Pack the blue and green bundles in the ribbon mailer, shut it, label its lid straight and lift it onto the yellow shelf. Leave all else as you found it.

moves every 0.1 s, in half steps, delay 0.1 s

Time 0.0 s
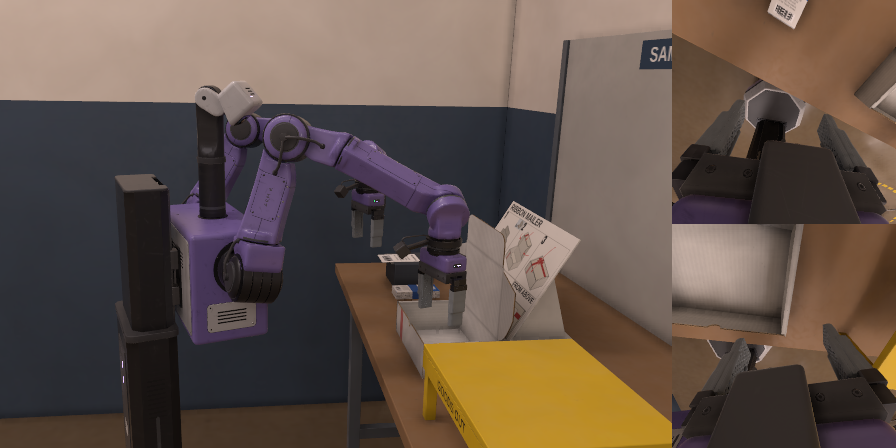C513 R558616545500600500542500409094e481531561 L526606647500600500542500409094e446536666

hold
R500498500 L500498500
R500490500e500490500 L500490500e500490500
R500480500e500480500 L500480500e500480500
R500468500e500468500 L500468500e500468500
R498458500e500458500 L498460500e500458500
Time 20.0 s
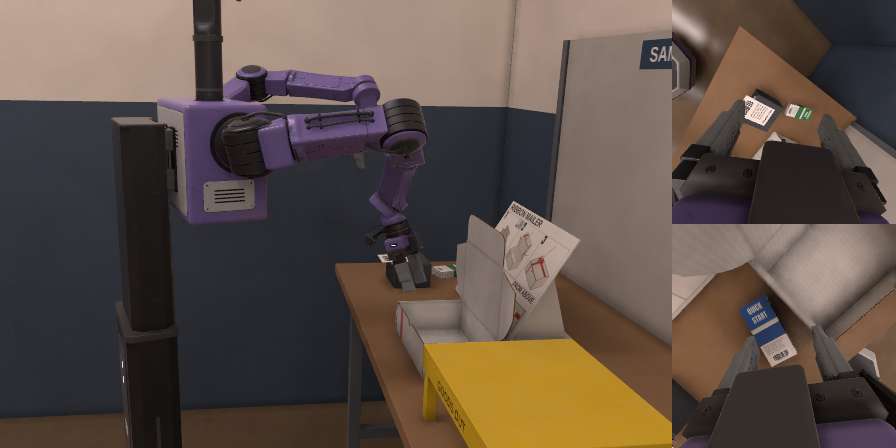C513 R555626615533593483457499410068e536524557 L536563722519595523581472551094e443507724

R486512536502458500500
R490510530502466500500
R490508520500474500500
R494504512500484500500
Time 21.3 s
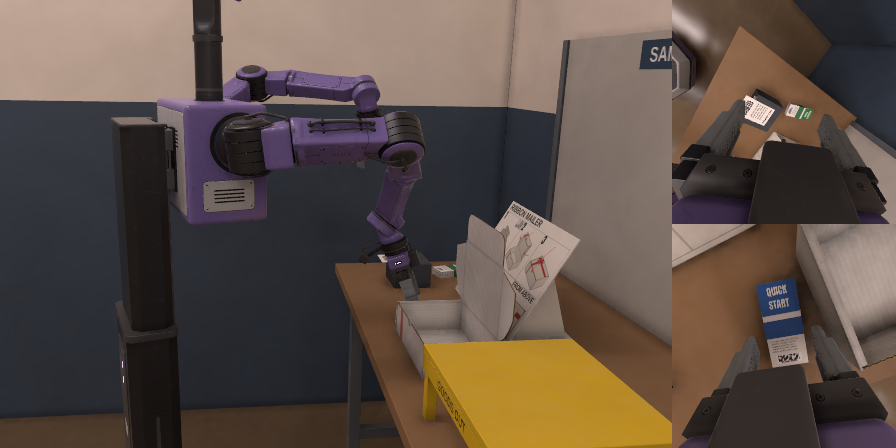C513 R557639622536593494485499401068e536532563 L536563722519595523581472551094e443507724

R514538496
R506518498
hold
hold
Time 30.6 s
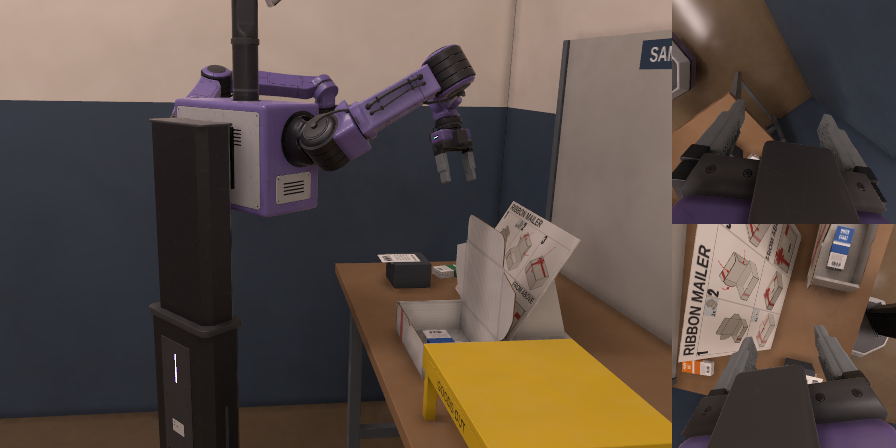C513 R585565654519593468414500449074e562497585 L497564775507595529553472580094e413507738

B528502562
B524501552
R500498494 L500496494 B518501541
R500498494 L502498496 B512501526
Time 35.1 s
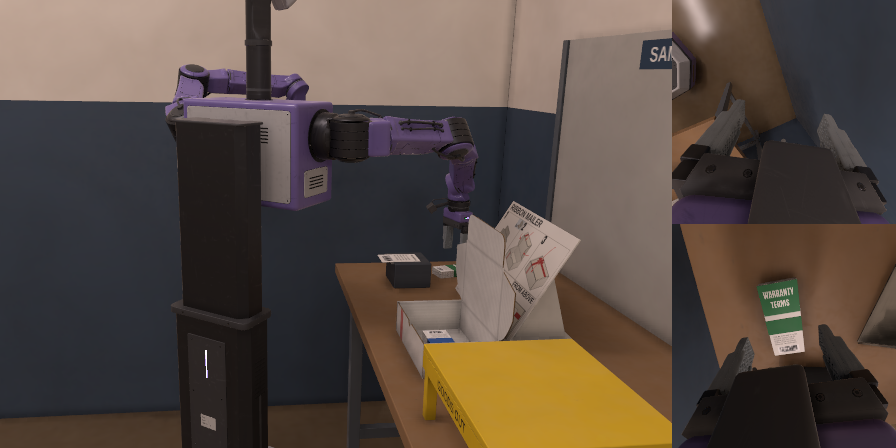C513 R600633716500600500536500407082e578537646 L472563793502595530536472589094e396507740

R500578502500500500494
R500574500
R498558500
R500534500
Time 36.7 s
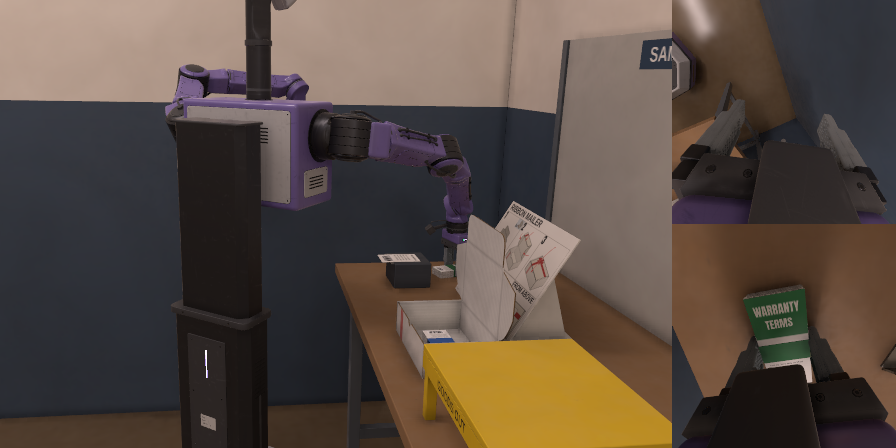C513 R600649717500600500536500407056e574549651 L472563793502595530536472589094e396507740

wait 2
R500494500
R500472498
R500442498
R500406498
R498380498500500500500
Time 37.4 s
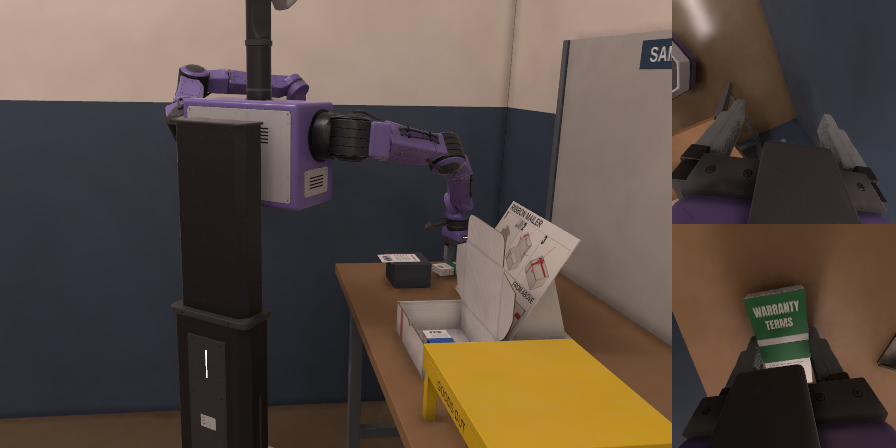C513 R600646716500600500536500407056e575546649 L472564793502596530536472589094e396507740

R498364500
R498360498
R500360500
R500360500
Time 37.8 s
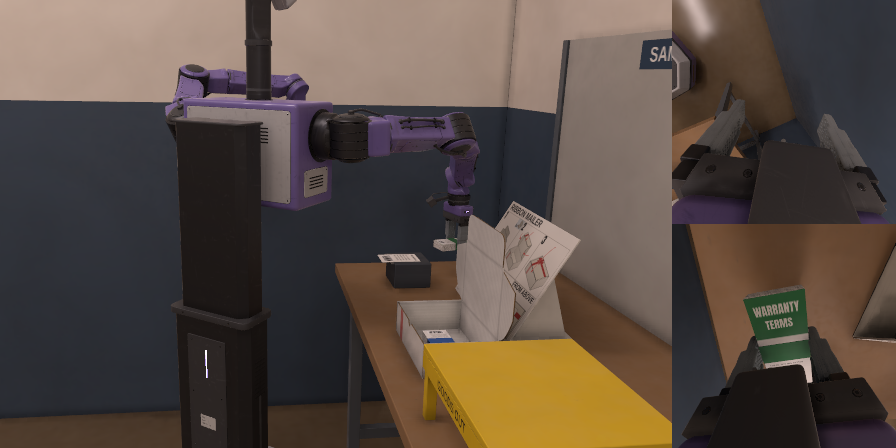C513 R600621716500600500536500407056e580530642 L472563793502595530536472589094e396507740

R500358500
R498358498
R498358498
R498360500
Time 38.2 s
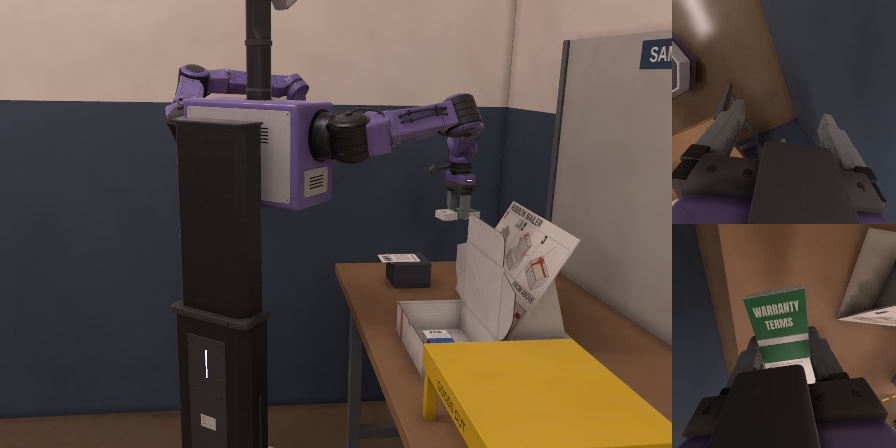C513 R600600716500600500536500407056e580521638 L472563793502595530536472589094e396507740

R500360500
R500364500
R500384500
R498410500
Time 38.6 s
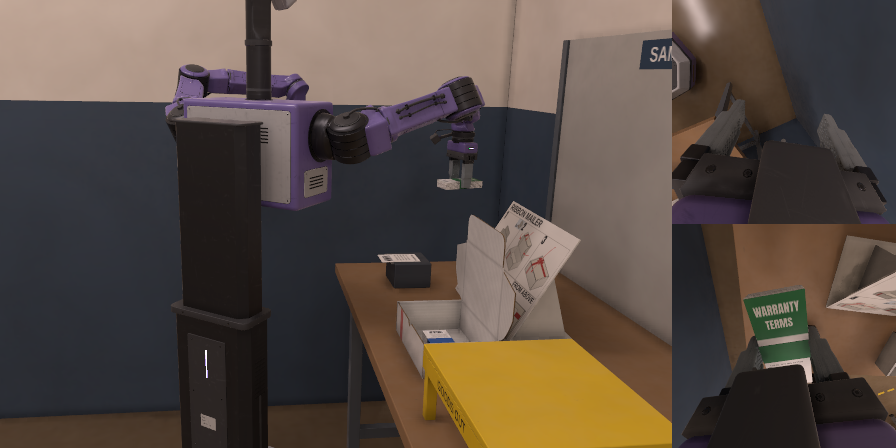C513 R600577716500600500536500407056e578511635 L472563793502595530536472589094e396507740

R498446500
hold
hold
hold
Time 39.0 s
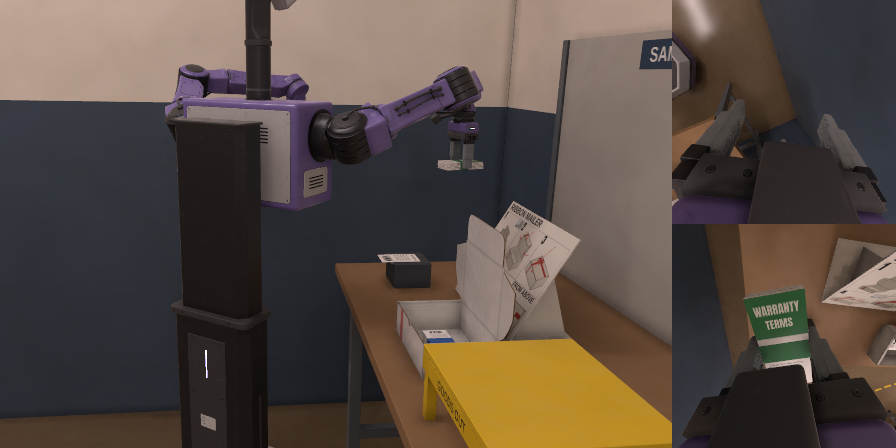C513 R600565716500600500536500407056e576506635 L472563793502595530536472589094e396507740

hold
B495500505
B486500514
R498498498 B475499527
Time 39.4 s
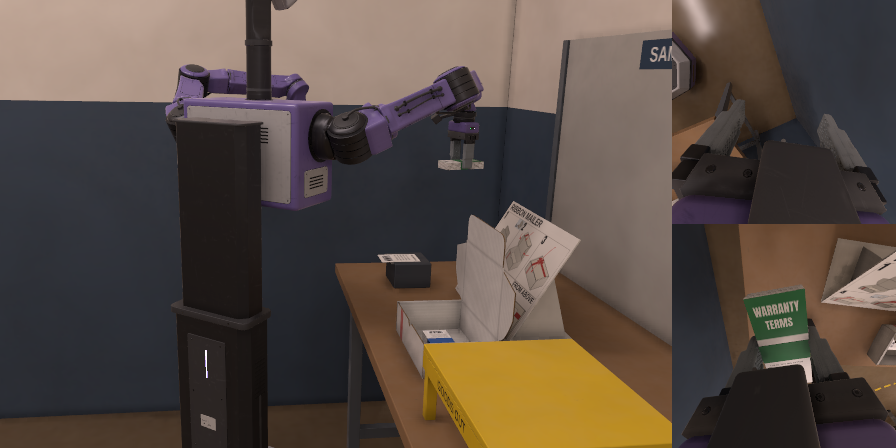C513 R599566717500600500536500407056e575506635 L471564792501596529536472589094e393507737

R494494496 L492496494 B465499537
R490492496 B456498547
L492496494 B448498554
L496496496 B440497564
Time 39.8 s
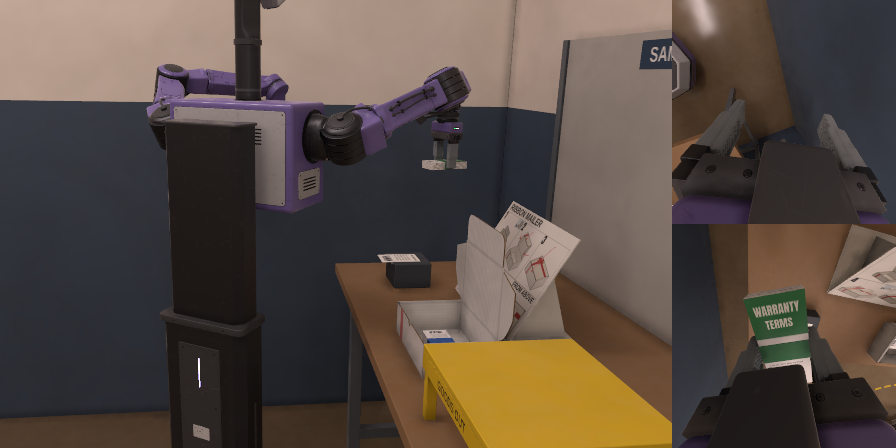C513 R585565719500600500544500410056e569507636 L450564783499596529528472592094e379507722

B434496569
L498496496 B430495575
R496496496 L496496494 B427495577
R498496498 B425495577
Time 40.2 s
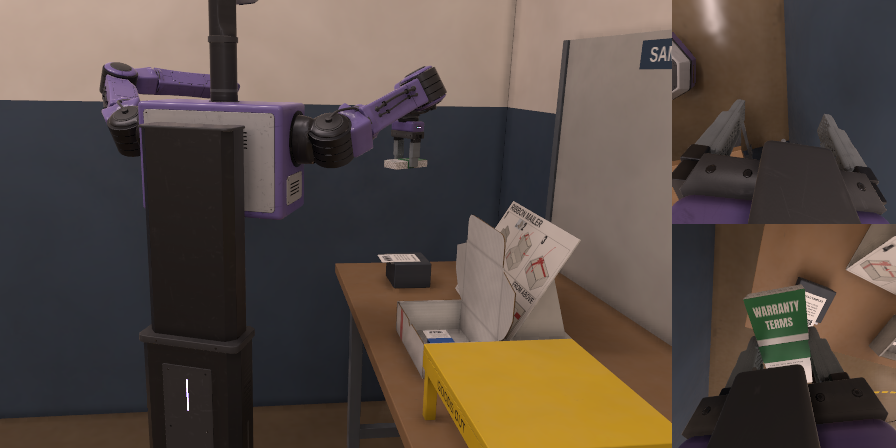C513 R555565720500600500561500420056e555507635 L410564756493596529510472596094e352507683

B426495577
B428495576
B431495573
B436496567
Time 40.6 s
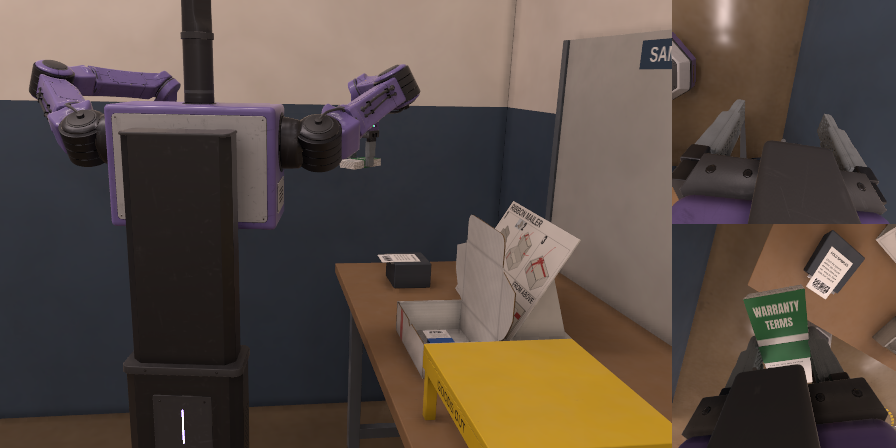C513 R520565712500600500576500435056e539506630 L371563717487595527489472595094e330507633

B442496560
B450497552
R504502502 L504502504 B458498543
L504502506 B468498532
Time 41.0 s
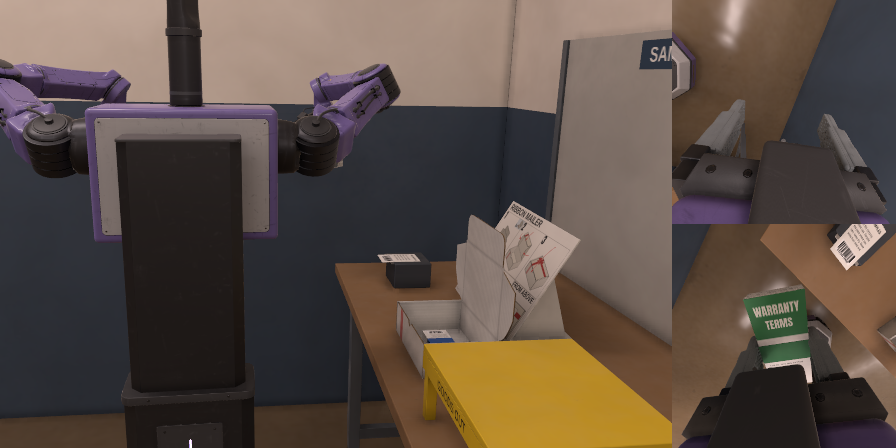C513 R494565701500600500587500450056e527506624 L347563679483595524472472592094e321507590

B478499522
R504504506 B489499511
R504504506 L502502508 B497499500
B501499493
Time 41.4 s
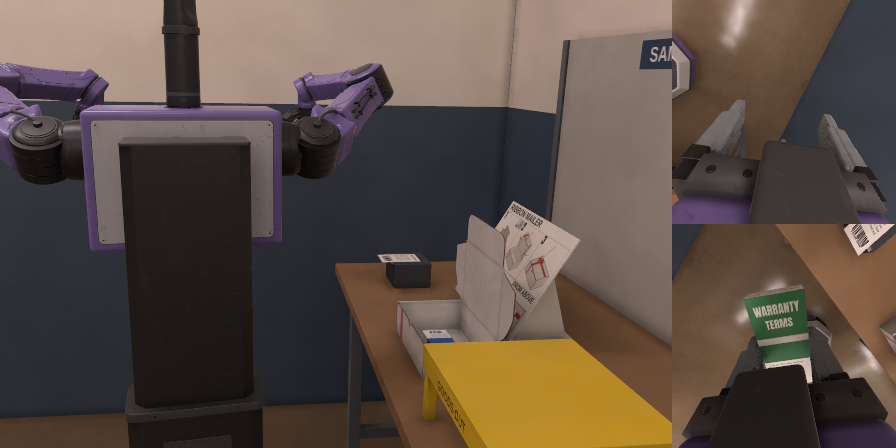C513 R486565694500600500590500456056e524506620 L340563663481595523466471590094e321507573

B501499486
L502500500 B500499478
R502496494 L504498496 B500499469
B500499461
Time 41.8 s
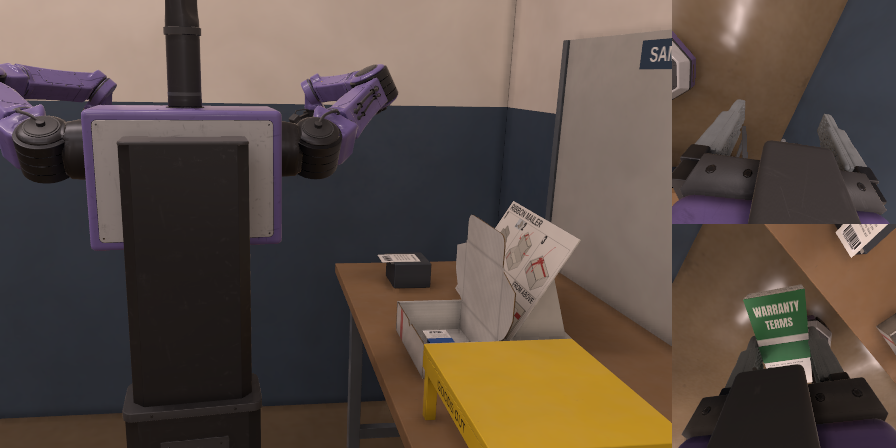C513 R492566694500600500588500453056e527507617 L345564668482596523469472591094e322507578

R504498498 B500499453
B499499447
R504500502 L502500502 B500499440
B500499435
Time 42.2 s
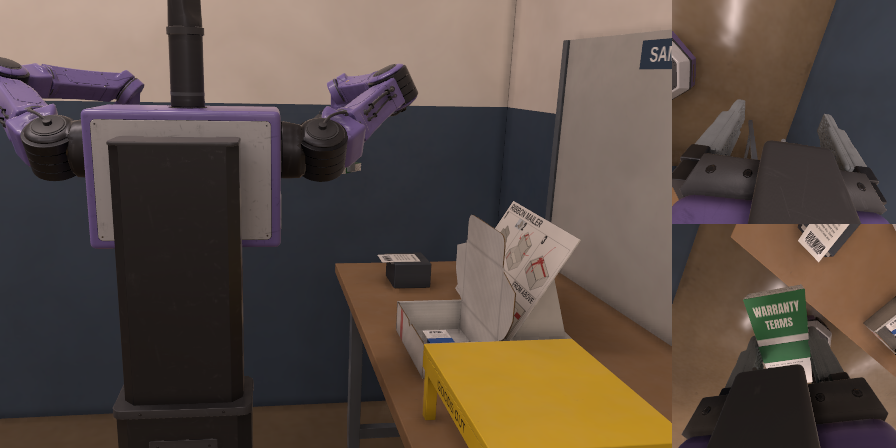C513 R516565684500600500580500440056e541506601 L367564680485596526483472594094e332507596

R502498496 L502498498 B500499429
B499499425
B499499419
R502498498 B499499416
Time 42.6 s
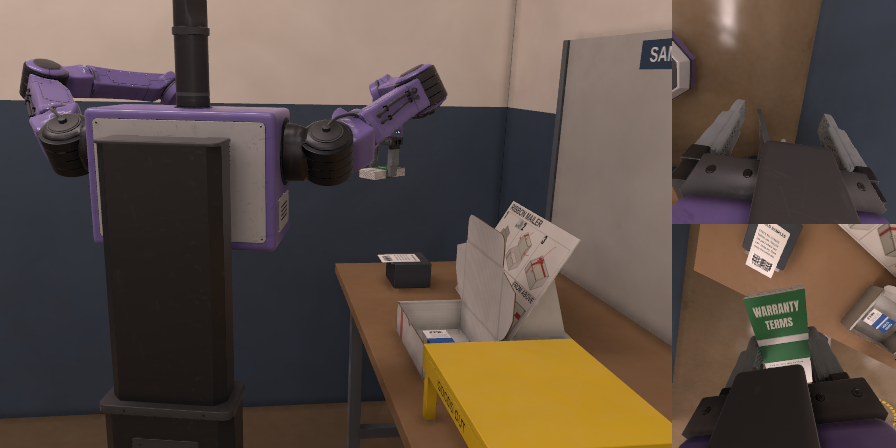C513 R541565668500600500569500427056e550506584 L394564690490596528499472596094e343507611

L502498498 B499499413
B499499411
B499499409
B499499408
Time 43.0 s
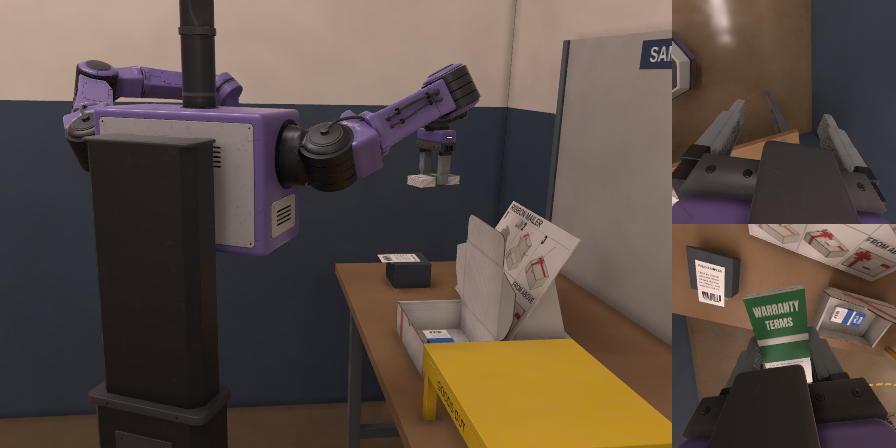C513 R571565639500600500550500413056e560506556 L433563696497596529522472593094e366507631

L500500500 B499499408
B499499409
B499499410
B499499412
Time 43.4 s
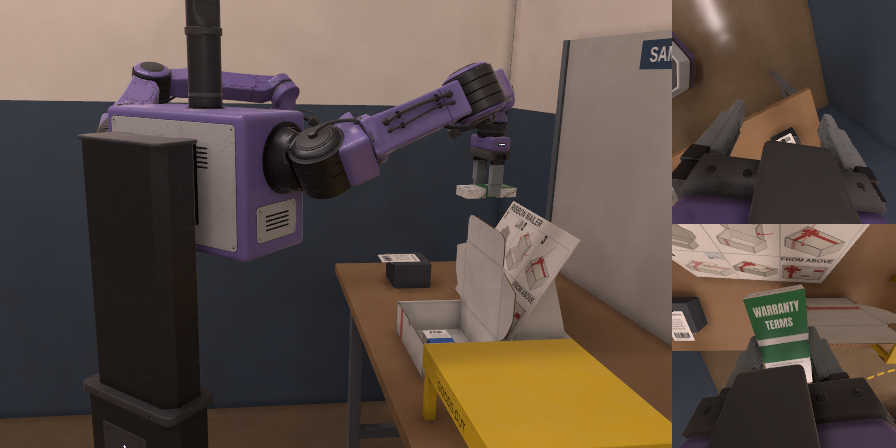C513 R597565597500600500523500403056e562506516 L481564690505596529548472583094e402507649

B498499415
B498498419
B499498422
L496498500 B499498426
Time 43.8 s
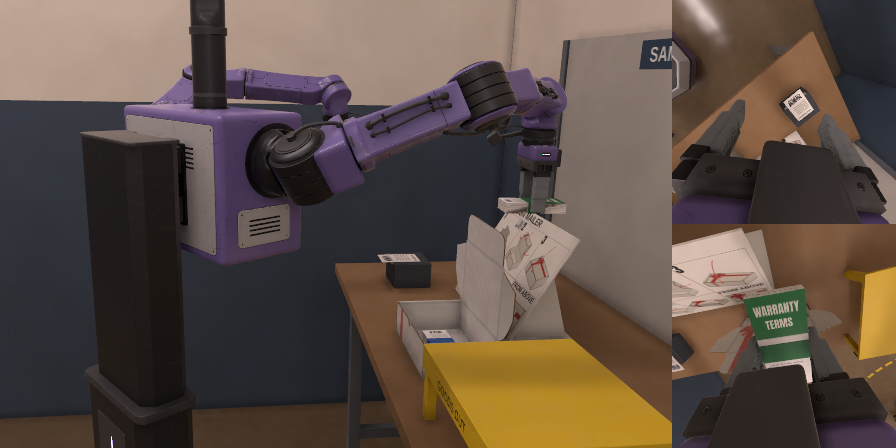C513 R608565558500600500500500400056e556506488 L517564675512596527566472570094e430507654

B499498432
B498498438
R498498502 B499498444
B498498451
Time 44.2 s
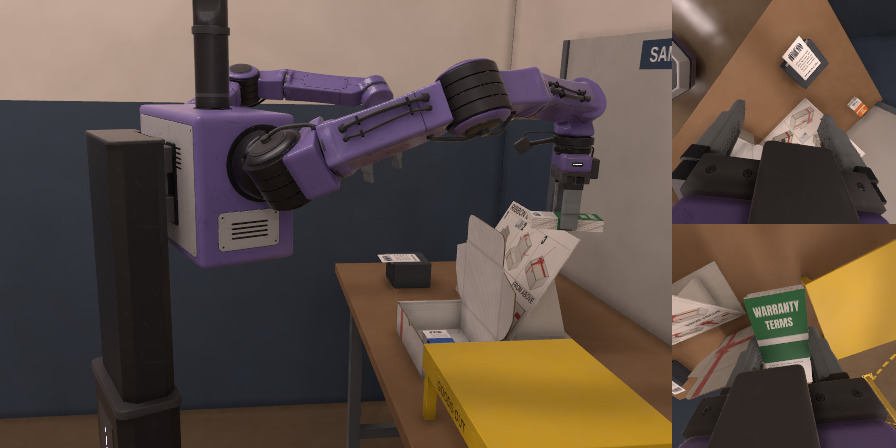C513 R611565529500600500483500401056e549506472 L540563660516596525576472558094e447507654

B499498458
L498500502 B498498465
R498498504 B499498473
L496500504 B498498481
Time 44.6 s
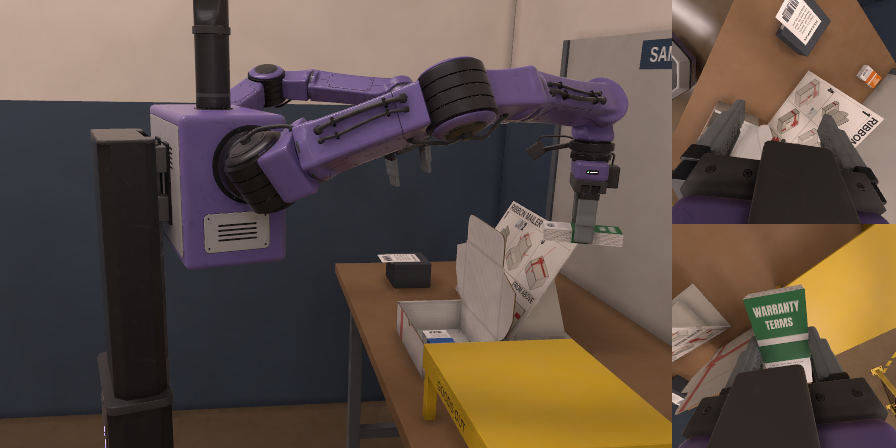C513 R609565508500600500471500404056e541507459 L555563647519595523583472548094e463507652

R498498504 B499498488
R500498504 L496500504
hold
hold
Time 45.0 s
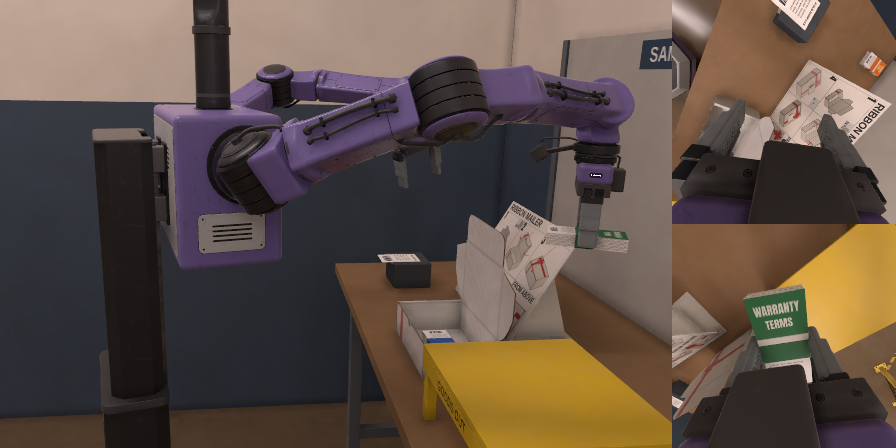C513 R608565501500600500467500406056e538507455 L559563642520595522585472545094e467507651

hold
hold
hold
R484518510500506500500 B500500500
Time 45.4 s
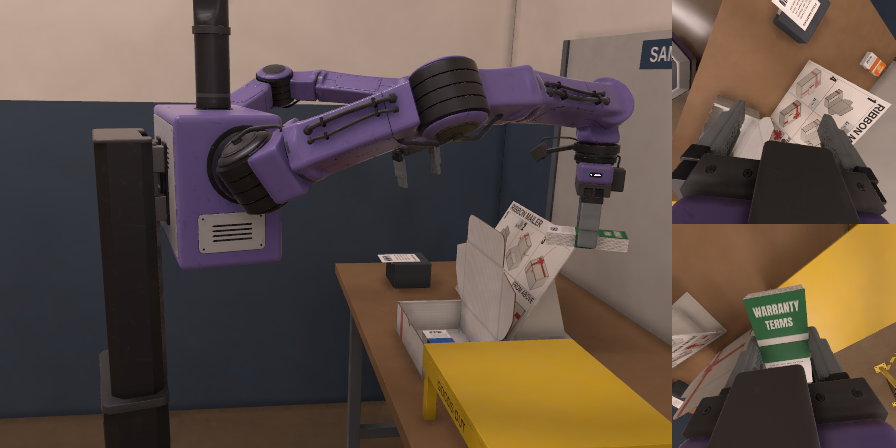C513 R608565502500600500467500405056e538507455 L559563642520595522585472545094e466507651

R468538522500514500500
R444564541500526500500
R431574555502536500500
R417578567502542500500
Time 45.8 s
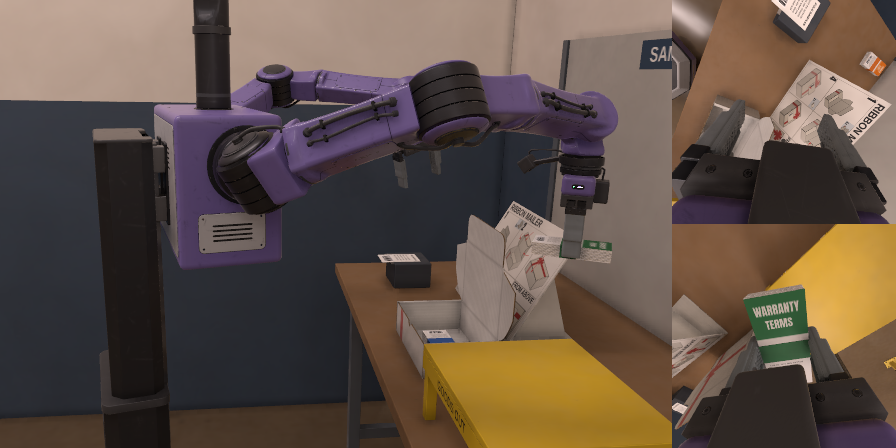C513 R603572506500600500458500409056e538508453 L559563642520595522585472545094e467507651

R413574575502544500500
R413568583502546502500
R415564591502546502500
R419560597502546502500
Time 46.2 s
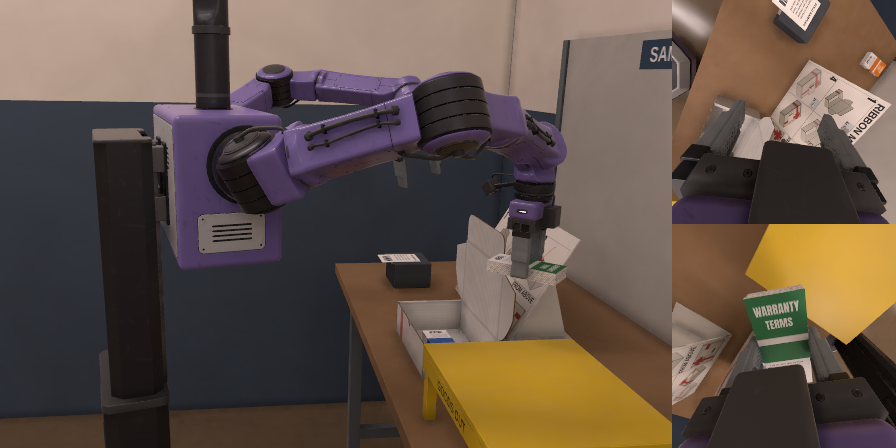C513 R586586521500600500433500425056e540512454 L559563642520595522585472545094e466507651

R423558599500544500500
R429556603500544500500
R433558607500544500500
R441562611502544500500
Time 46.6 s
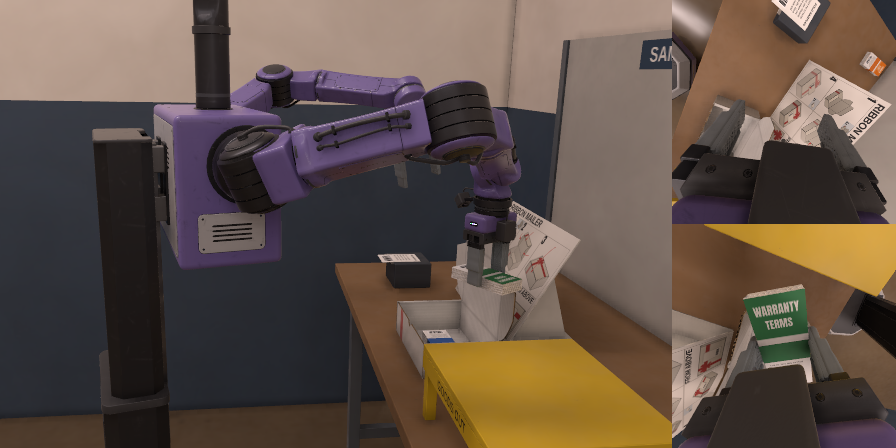C513 R575595536500600500418500443056e543514461 L559563642520595522585472545094e466507651

R451564613502542500500
R461570612502540500500
R469574612500540500500
R479578610500538498500
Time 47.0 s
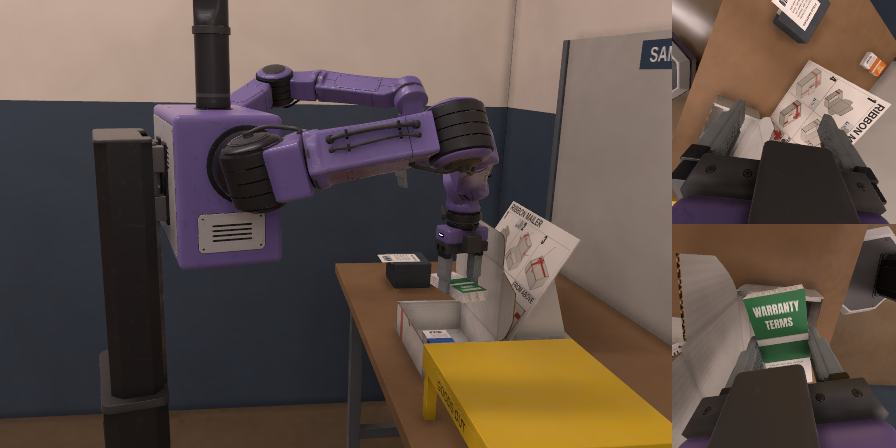C513 R567607555499600500406499465056e547520477 L559563642520595522585472545094e466507651

R487578606500536498500
R495570588502528498500
R499554568502522498500
R500532538
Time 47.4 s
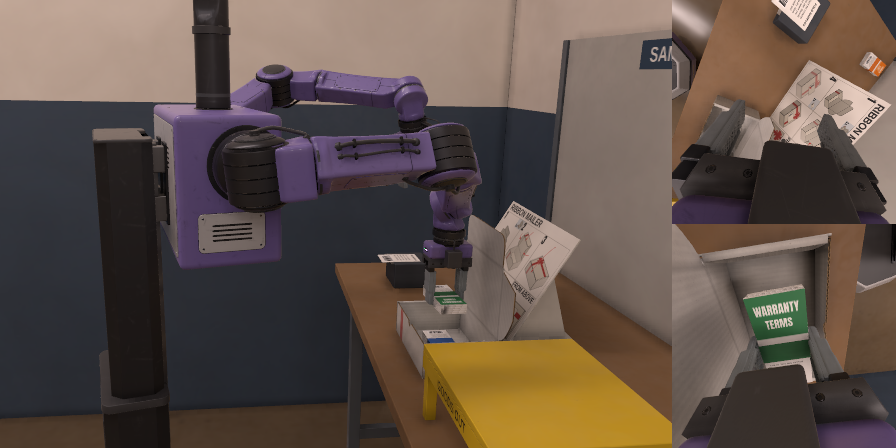C513 R565620572499600499401499484056e546530496 L559563643520595522585472545094e466507651

hold
hold
hold
hold
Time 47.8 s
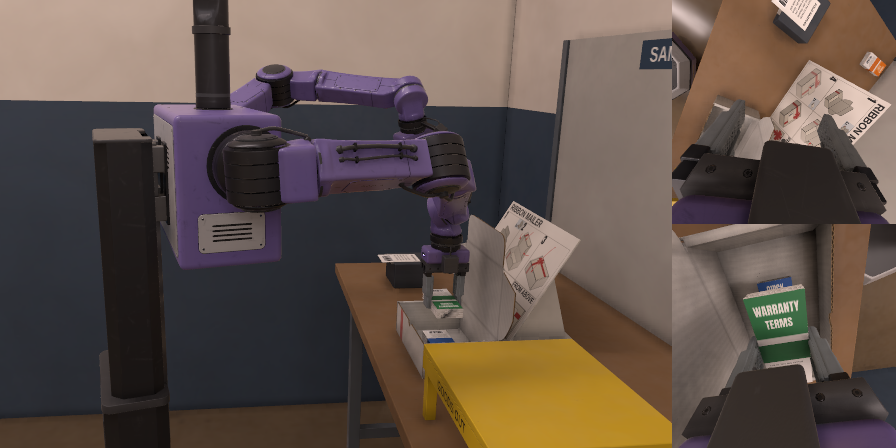C513 R565623575500600500401500488056e545534501 L559563642520595522585472545094e466507651

R502518502
R504540502
R504568502
R506578502
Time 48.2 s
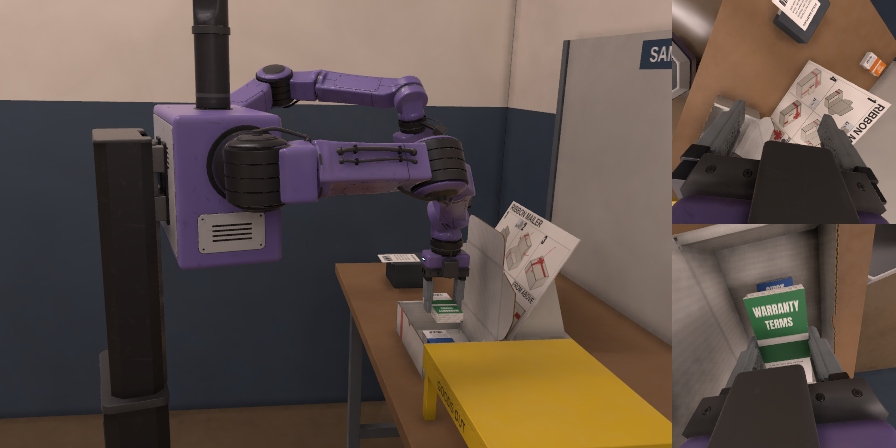C513 R565628575500600500401500488056e544537503 L559563642520595522585472545094e466507651

R506574500
R504560500
R502544500
R500534500
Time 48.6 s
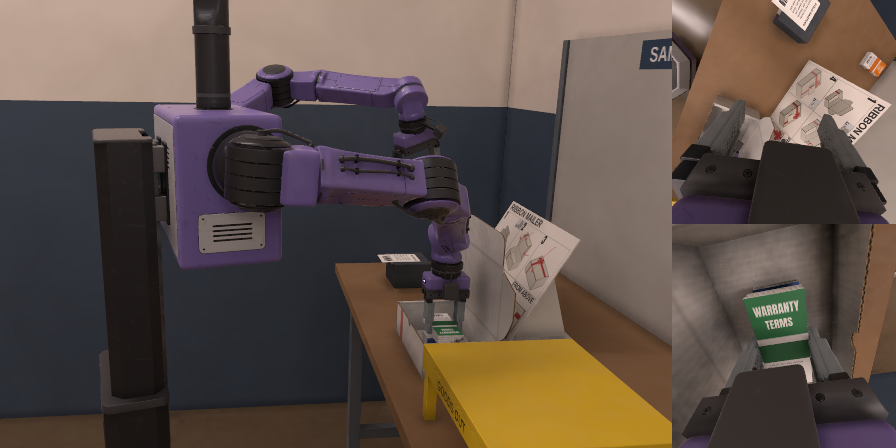C513 R566639576500600500401500488056e543544505 L559563643520595522585472545094e466507651

R498522500
hold
hold
hold
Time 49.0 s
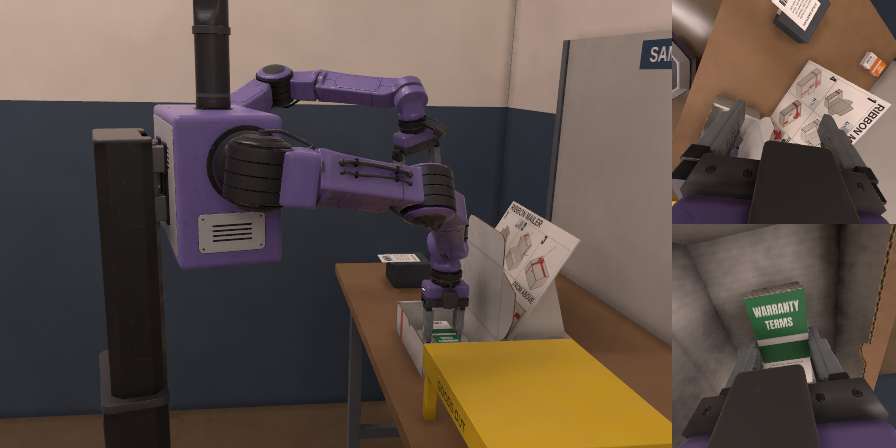C513 R566643576500600500401500488056e542547506 L559563643520595522585472545094e466507651

R500498500500500500518
hold
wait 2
R500496500 L502502498
R500474500 L512514486496506504500
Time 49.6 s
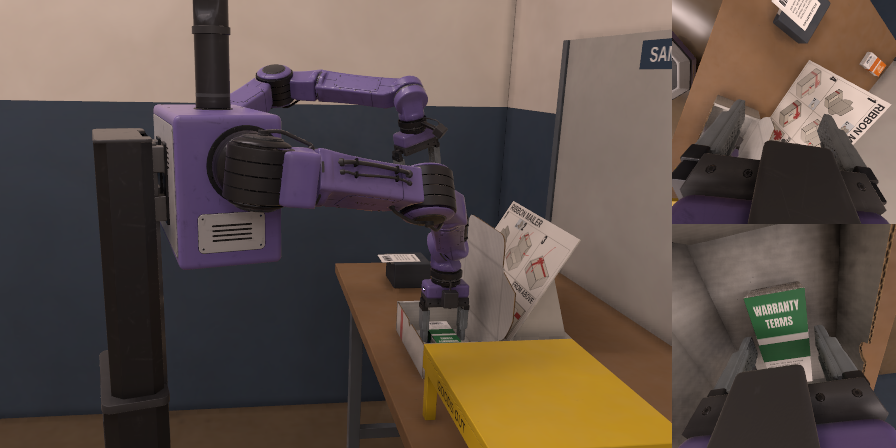C513 R566642576500600500401500488074e542547506 L559563642520595522585472545094e466507651

R500444496 L524532470492514508480
R500412482504500502500 L543554449488522514500
R500396462508498506500 L557572435486528516469
R499394434516496510500 L567582425486530518500
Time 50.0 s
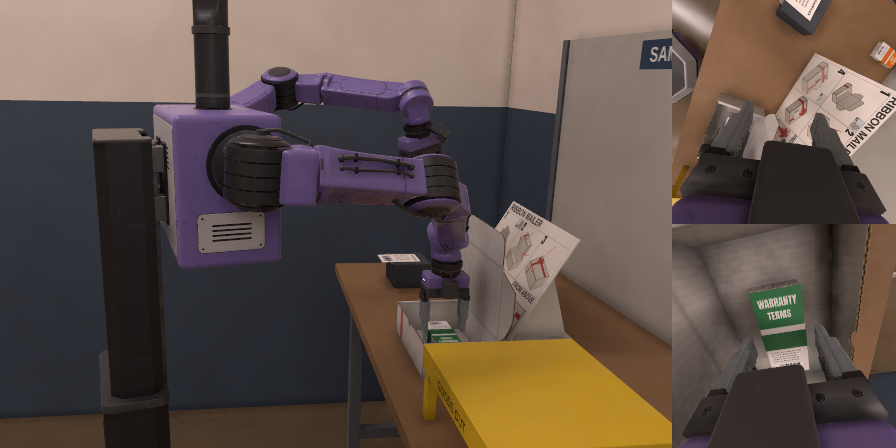C513 R566635575500600501401500488074e544542503 L562568639518597517589477540074e471509649

R499400412520494512490 L569584421484530518483
R501404400524492512500 L567584421484530518500
R505406398524494512484 L563580425484530516500
R513404402522496510500 L553568437486528514500
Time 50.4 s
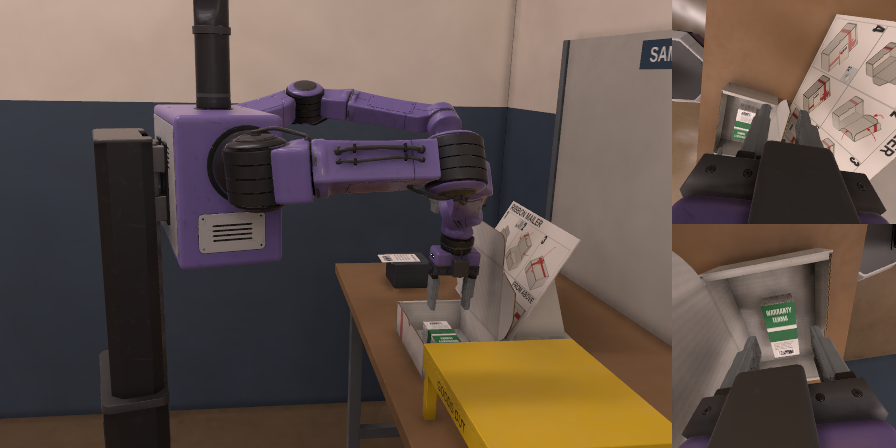C513 R566617562495599512401497485064e548531481 L574582626508600506596491526034e487518637

R525404406520498508487 L539550454490522510500
R541406407518500506500 L522528474494514506500
R559414413518502504494
R585434425514506498500 L502502498
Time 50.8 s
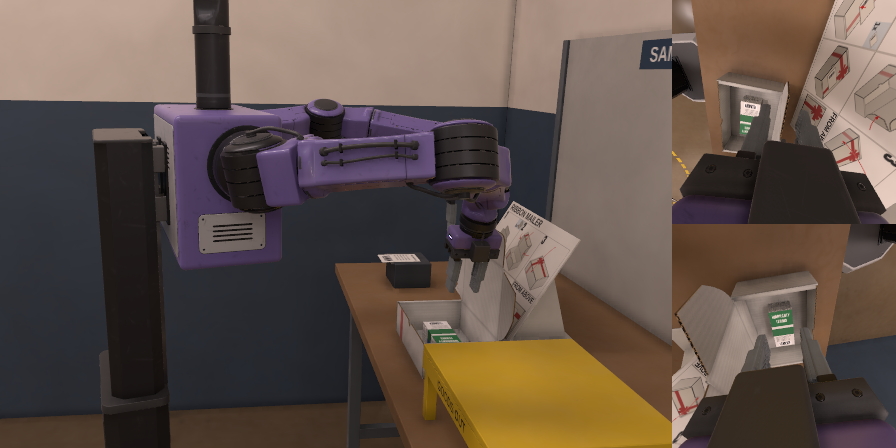C513 R570601546491597524402495483040e545525458 L581592617500600499599500512034e498527623

R603458439510508494500
R602484459502508494500
R586500475498508494500
R552506489 L502500502
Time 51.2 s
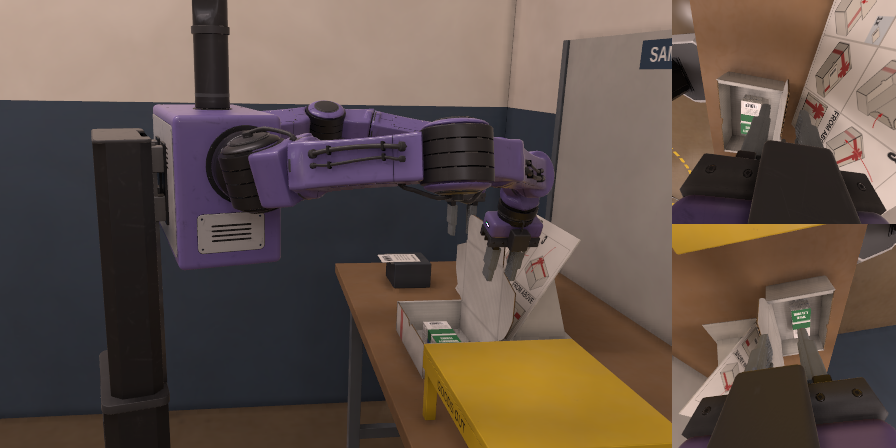C513 R585592534494595532401498486034e542524449 L582592616500600499599500511034e498528622

R524506496
hold
hold
hold
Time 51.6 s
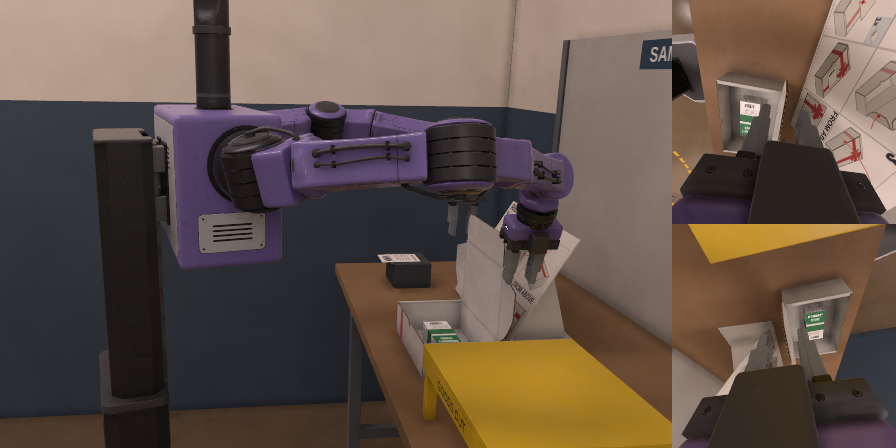C513 R592593533496595530401499488034e543524452 L582592617500600499599500511034e498528622

R500514506500500500497 L500516500500500500497
R500528510500500500494 L500532500500500500494
R498544514 L500548500
R498548516 L502552500
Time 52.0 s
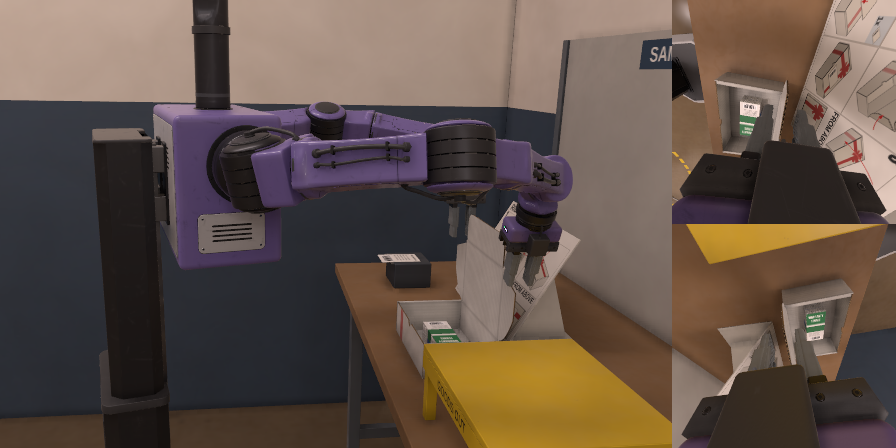C513 R592595534496595530401500488028e543525452 L582594616500600499599500511028e498529622

R498548514 L502550498
R498540512 L500542498
R498526508 L500526498
R498512504502502498497 L500512500500500500497
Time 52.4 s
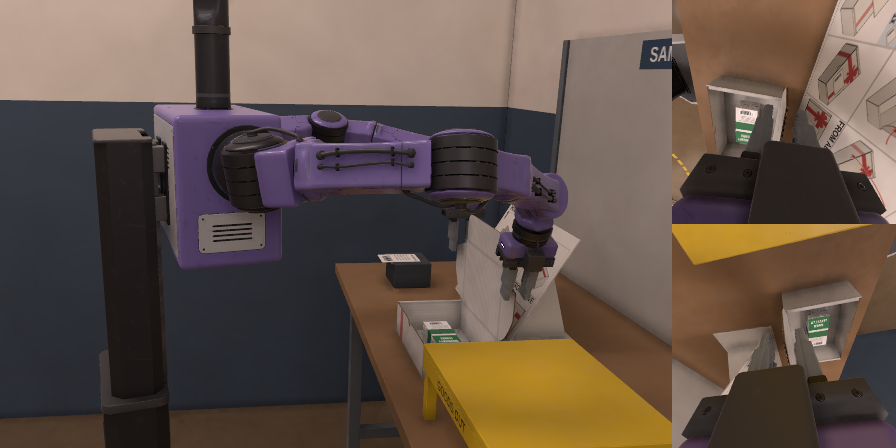C513 R592604536496595530401499488028e545529456 L582604616500600499599500511028e499534621

hold
hold
R500498500500500500500
hold
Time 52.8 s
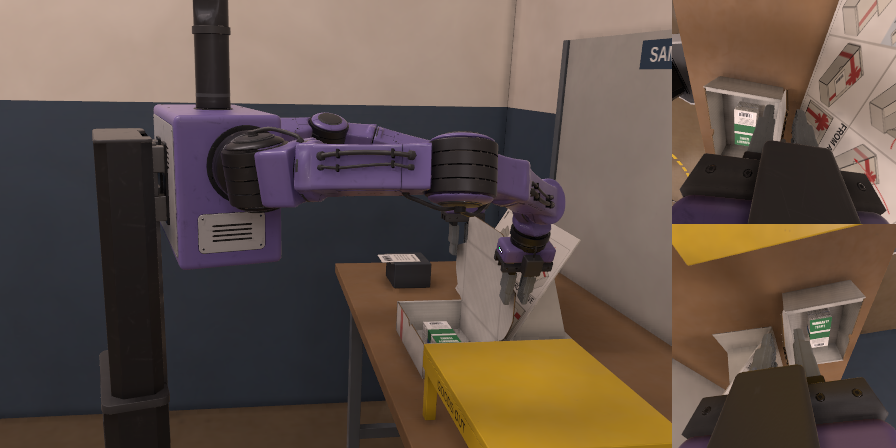C513 R591604537497595531401500489025e544529455 L582604616500600498599500511025e499535620

hold
hold
hold
R498500498500500500475 L498498500500500500475
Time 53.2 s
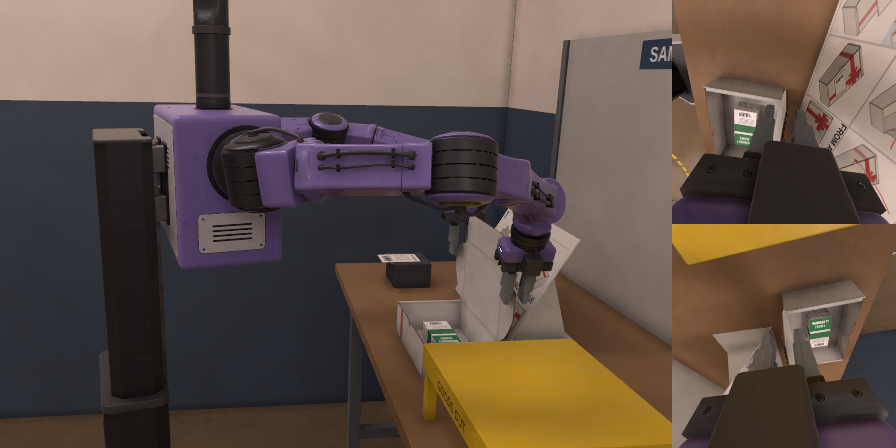C513 R591604537497595531401500489025e544529455 L582604616500600498599500511025e499535620

hold
R500500500
R500500500 L500500500
hold
hold
